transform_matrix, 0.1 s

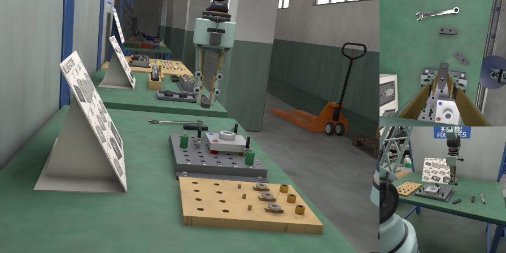R 735 -80 139, 2 -1 -100, -100 3 -2, 28. Camera 944 1317 351, -12 -97 -22, -99 10 10
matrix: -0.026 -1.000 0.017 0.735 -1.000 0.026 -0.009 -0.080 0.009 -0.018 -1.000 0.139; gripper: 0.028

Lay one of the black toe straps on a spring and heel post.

matrix: -0.008 -1.000 0.002 0.700 -1.000 0.008 0.002 -0.038 -0.002 -0.001 -1.000 0.143; gripper: 0.022
